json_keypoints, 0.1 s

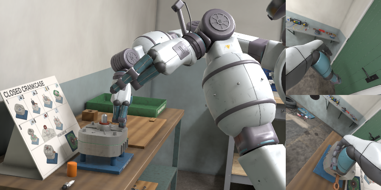R 679 29 984, -1 -2 -100, -8 100 -2, 0, tips 24 45 133, 28 70 135, 9 54 85. L 532 588 1232, 79 5 -61, 9 -100 4, 68, tips 21 2 153, 21 -118 155, 9 -54 93. Base. Camera 272 1553 1380, 21 -96 -17, -97 -23 7
{"right": {"points": [679.2, 31.3, 1104.0, 679.4, 19.2, 984.2, 677.7, 39.2, 983.9], "thumb": [23.6, 45.1, 132.8], "index": [28.2, 70.1, 135.3], "middle": [8.8, 53.9, 85.2]}, "left": {"points": [436.6, 583.0, 1304.8, 535.6, 544.5, 1233.7, 528.1, 632.2, 1230.4], "thumb": [21.2, 2.5, 153.4], "index": [21.1, -118.2, 154.5], "middle": [8.8, -53.9, 92.9]}, "base": [0.0, 0.0, 0.000]}

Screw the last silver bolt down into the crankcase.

{"right": {"points": [677.9, 29.4, 1104.0, 675.3, 19.1, 984.1, 679.3, 38.7, 984.0], "thumb": [26.0, 59.0, 125.5], "index": [30.1, 56.2, 127.1], "middle": [8.7, 54.0, 82.2]}, "left": {"points": [436.8, 583.7, 1304.5, 535.7, 545.5, 1233.3, 528.1, 632.9, 1230.0], "thumb": [21.2, 1.5, 153.4], "index": [21.2, -117.8, 154.2], "middle": [8.8, -53.9, 93.0]}, "base": [0.0, 0.1, 0.000]}
